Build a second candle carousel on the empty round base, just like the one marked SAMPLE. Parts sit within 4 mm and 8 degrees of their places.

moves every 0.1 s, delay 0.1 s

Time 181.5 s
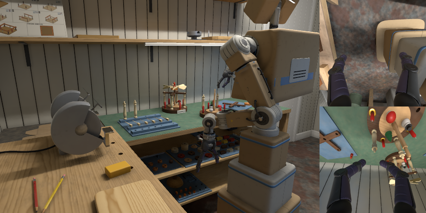C514 R623565666472587542415498448033t500475646i500525647e694501631 L560640496500600500581500559126t500575646i500426647e606562453

hold
B504505507
B511514519
B518524534
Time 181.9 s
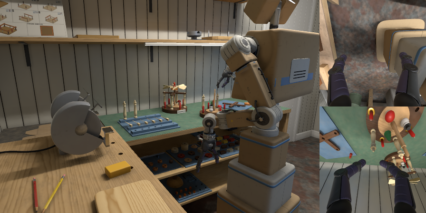C514 R617565666471586541416498446033t500475646i500525647e688501633 L558640495499600500580501560126t500575646i500426647e604562452

B525533547
B531542558
B536549567
B538553572
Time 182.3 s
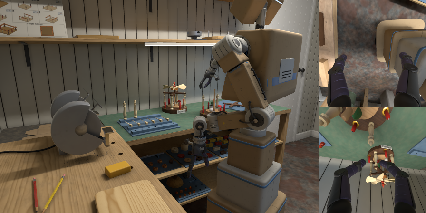C514 R572565660465587536426498433033t500475646i500525647e648501638 L541640482500600500569500572126t500575646i500426647e594562448

B539556576
B540556576
B537552571
B534547565
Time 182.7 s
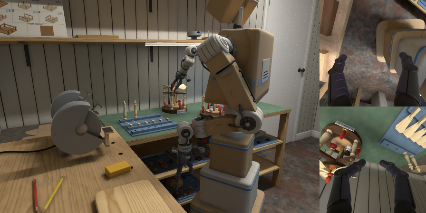C514 R515565641459587528441498419033t500475646i500525647e595501637 L522640461500600500552500585126t500575646i500426647e582562439

B529540555
B524532544
B516521530
B509511516
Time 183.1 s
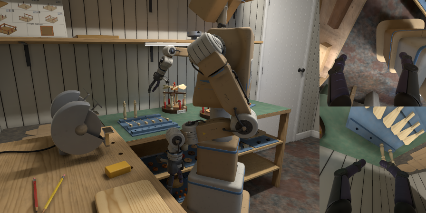C514 R482565624455587523452499412033t500475646i500525647e562501630 L513640446500600500541500591126t500575646i500426647e576562432

hold
hold
hold
hold
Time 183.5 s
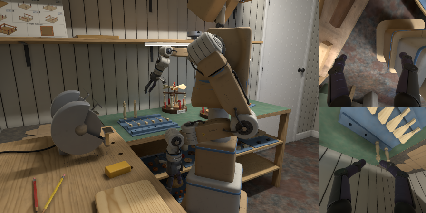C514 R481565623455586522453498412033t500475646i500525647e560501629 L513640445500600500540500592126t500575646i500426647e575562431

hold
hold
hold
R498504499
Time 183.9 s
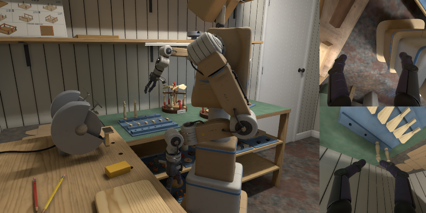C514 R481565623455587522453498412033t500475646i500525647e560501629 L513640445500600500540500592126t500575646i500426647e575562431

R494511499e495504497
R489520498e490508493
R485527498501500500500e487512491
R481534498
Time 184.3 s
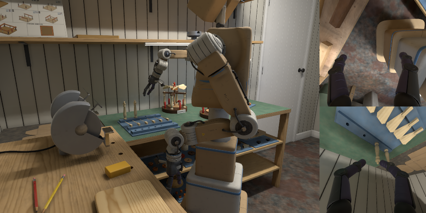C514 R476573623455587522453499412033t500475646i500525647e556504627 L513640445500600500540500592126t500575646i500426647e575562431

R480537498501500500500
R480536498
R483531498501500500500
R488523499
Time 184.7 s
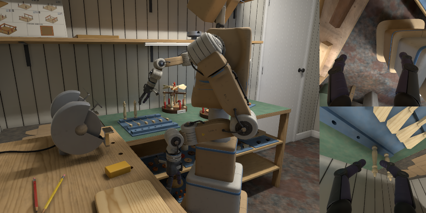C514 R468588623456587523453500412033t500475646i500525647e549512621 L513640445500600500540500592126t500575646i500426647e575562431

R492515499501500501500
R496507499
hold
hold
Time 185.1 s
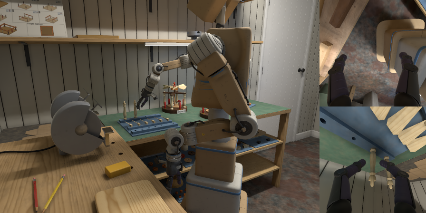C514 R466593623456587524453500412033t500475646i500525647e547515618 L513640445500600500540500592126t500575646i500426647e575562431

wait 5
R501498499
R500498499
hold
hold
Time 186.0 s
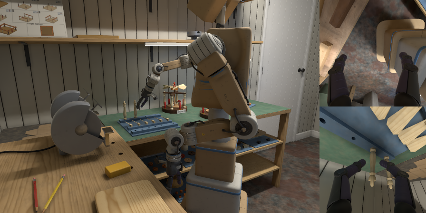C514 R466593623456586524453500412033t500475646i500525647e547515618 L513640445500600500540500592126t500575646i500426647e575562431

hold
R496500501
R491502503
R486504506
R484505507
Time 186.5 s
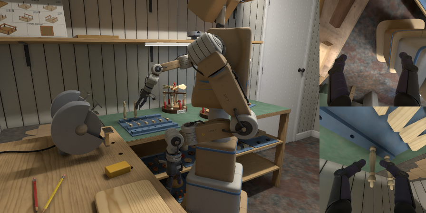C514 R462594624456587524453500412033t500475646i500525647e544515615 L513640445500600500540500592126t500575646i500426647e575562431

R486505506
R489503505
hold
hold
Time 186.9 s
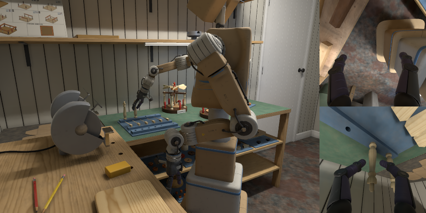C514 R457596627456587523453500412033t500475646i500525647e540516610 L513640445500600500540500592126t500575646i500426647e575562431

R501498500
hold
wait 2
Rt500506500i500494500
hold
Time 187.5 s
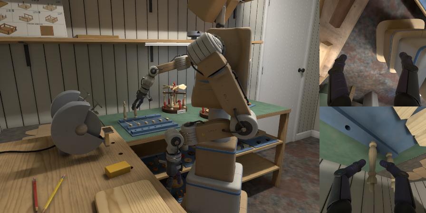C514 R457596627456586524453500412033t500475646i500525647e540516610 L513640445500600500540500592126t500575646i500426647e575562431

R501498500t500506500
Rt500506500i500494500
Rt500506500i500494500
Rt500506500i500494500
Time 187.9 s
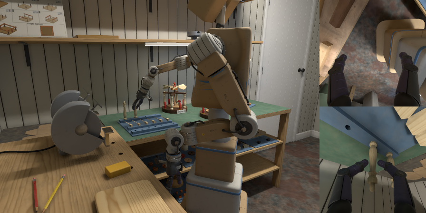C514 R457596627456586524453500412018t500483646i500518647e540516610 L513640445500600500540500592126t500575646i500426647e575562431

Rt500506500i500494500
Rt500504498i500494497
R502494499t500508496i500487494
R502489499t500512494i500480491
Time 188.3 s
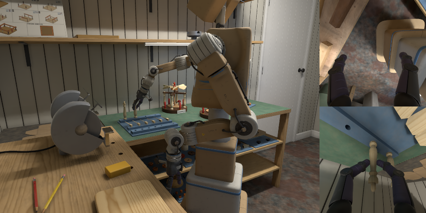C514 R457596627456587524453500412013t500486647i500516647e540516610 L513640445500600500540500592126t500575646i500426647e575562431

R501485500i500482492
R501483499i500482492
R501482498t500512495
R501481499
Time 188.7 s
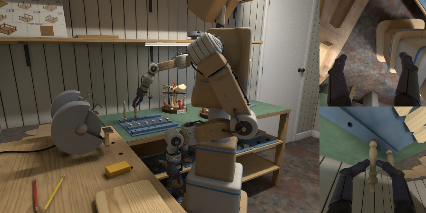C514 R457591627456586524453500412011t500486646i500514646e541513612 L513640445500600500540500592126t500575646i500426647e575562431

R501487499
hold
hold
hold
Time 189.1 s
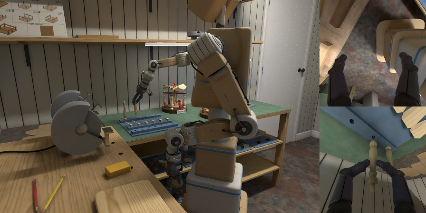C514 R457587627456586524453500412011t500486646i500514646e541511613 L513640445500600500540500592126t500575646i500426647e575562431

R506494501
R513489502
R523485500500501500500
R531484496499502500500e523491523
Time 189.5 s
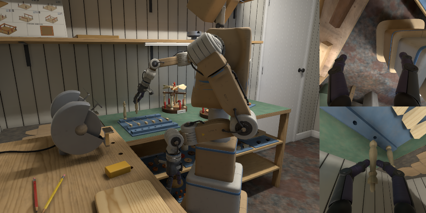C514 R462583627456586524453500412011t500486646i500514646e545510618 L513640445500600500540500592126t500575646i500426647e575562431

R538485489500503499500e524492522
R543488483500503499500e523494519
R543493478500503499500
R541496476499504499500
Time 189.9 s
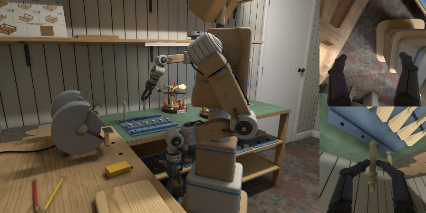C514 R478579622457586526449500414011t500486646i500514646e555507626 L513640445500600500540500592126t500575646i500426647e575562431

R539499474e510496507
R534501475500503500500e503490503
R528501479e499487501
R520502484e497489500
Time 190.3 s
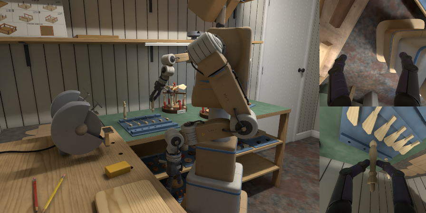C514 R492579612457586528446500416011t500486646i500514646e558505628 L513640445500600500540500592126t500575646i500426647e575562431

R512501491e498493500
hold
hold
R500498498500500499500
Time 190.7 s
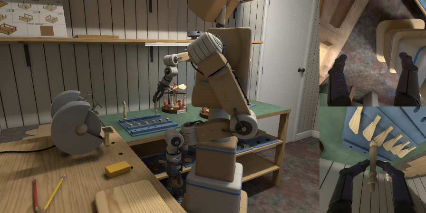C514 R494580610458586527445500416011t500486646i500514646e558503628 L513640445500600500540500592126t500575646i500426647e575562431

hold
hold
hold
B495496494
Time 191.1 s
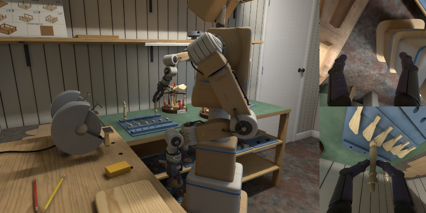C514 R494580610458587527445500416011t500486646i500514646e557503628 L513640445500600500540500592126t500575646i500426647e575562431

B487490484
B477482473
R505498501 B469475463
B461469454
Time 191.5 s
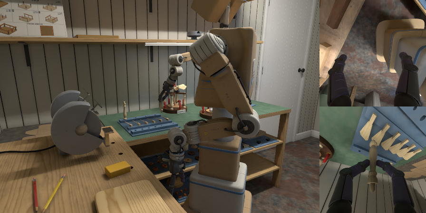C514 R513580617460587530440501420011t500486646i500514646e577503631 L520640452500600500546500589126t500575646i500426647e581562434

B457467449
B453465445
B453464444
B456466448
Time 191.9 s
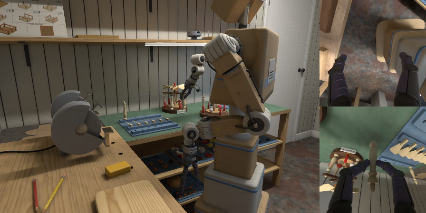C514 R555580630465587536428500430011t500486646i500514646e620503634 L536640465500600500559500580126t500575646i500426647e593562438

B460469453
B466474461
B475481471
B485489482
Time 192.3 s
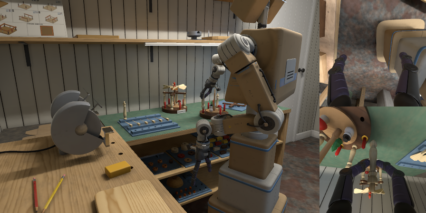C514 R587580635469587540421500439011t500486646i500514646e651503631 L550640473500600500568500573126t500575646i500426647e603562440

hold
hold
hold
hold
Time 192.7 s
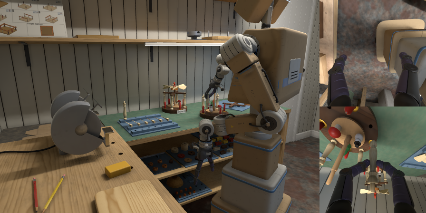C514 R590580636470587540420500440011t500486646i500514646e655503630 L551640474500600500569500572126t500575646i500426647e604562440

hold
hold
hold
R503503497
